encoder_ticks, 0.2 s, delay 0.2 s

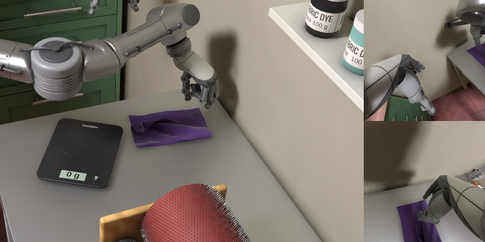R joints 72 56 -59 60 -132 84 -105, 784 -426 78, 0 0 -100, 56 -83 0, 24, tips 14 23 134, 16 79 136, 7 47 80, -11 44 71. L joints 102 22 -73 72 -113 82 -108, 664 -133 205, 0 0 -100, -100 0 0, 104, tips 9 10 133, 25 -112 135, 6 -113 135, -11 -113 131. Torso joints 680. Camera 122 -1441 1047, 39 65 -65, 89 -45 9
2862,2680,1379,2734,552,3002,854,24,14,23,134,16,79,136,7,47,80,-11,44,71,3209,2297,1217,2865,760,2985,824,104,9,10,133,25,-112,135,6,-113,135,-11,-113,131,680

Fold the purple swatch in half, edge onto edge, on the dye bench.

2843,2701,1378,2774,553,2978,848,16,15,28,134,16,73,136,7,47,80,-11,44,71,3209,2296,1217,2864,760,2986,824,104,9,10,133,25,-112,135,6,-113,135,-11,-113,131,680
